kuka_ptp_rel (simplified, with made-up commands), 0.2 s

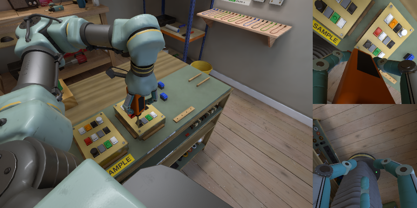R joints 99 62 -99 112 -120 106 -12, 444 -334 147, 0 0 -100, -89 -46 0, 38, tips 0 -27 146, 23 14 146, -23 13 147. L joints 104 61 -88 135 -127 130 84, 346 300 215, 2 17 -99, 55 82 15, 34, tips 0 23 143, 35 -18 147, -13 4 140. Torso joints 321. Base. Head 36 46. Camera 90 47 582, 56 41 -72, 58 -81 0

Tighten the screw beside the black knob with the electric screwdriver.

R: GRIP(37.6)
L: PTP_REL {A1 -0.14, A2 0.14, A3 0.07, A4 0.32, A5 -0.01, A6 -0.03, A7 0.21}
L: GRIP(19.3)
